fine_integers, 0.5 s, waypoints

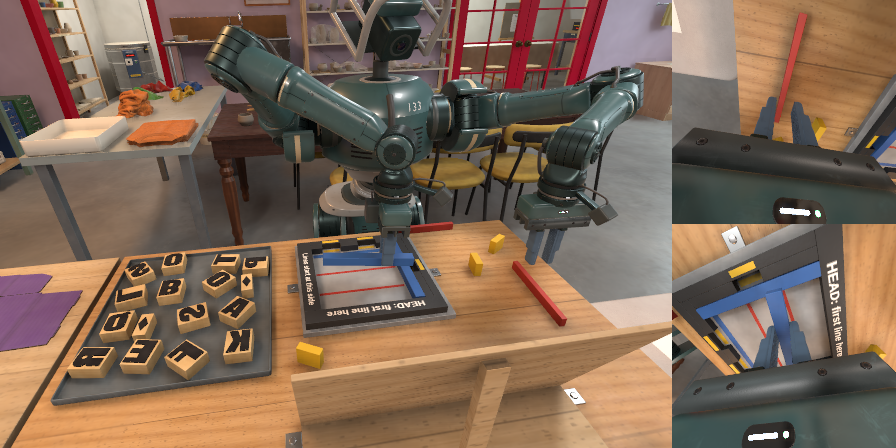R 416 -71 80, 0 -4 -100, 100 -9 0, 17. L 459 210 75, -1 0 -100, -5 -100 0, 22. Base. Camera 978 -230 482, -86 10 -50, 13 99 -2
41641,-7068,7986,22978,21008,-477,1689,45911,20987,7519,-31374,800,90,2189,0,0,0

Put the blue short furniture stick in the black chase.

30992,-8849,7135,21738,21952,-918,947,45900,20997,7488,-31368,799,81,2189,3,-2,-1
